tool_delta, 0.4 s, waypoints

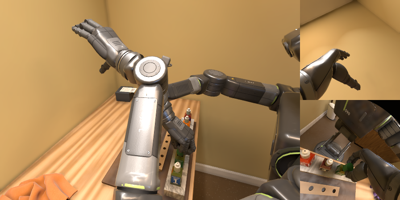R 104 436 400, -1 100 1, 86 1 -50, 24, tips 15 28 124, 23 67 125, 6 66 125, -10 40 65, -22 39 58. L -161 87 449, -74 34 58, 27 94 -21, 96, tips 15 12 123, 21 -106 124, 4 -106 125, -13 -107 122, -28 -104 102. Camera 574, -1 49 87, 100 2 0

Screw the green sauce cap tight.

R500500500500501536485t501509498i500496499m500495498r500500496l501501496 L500500500
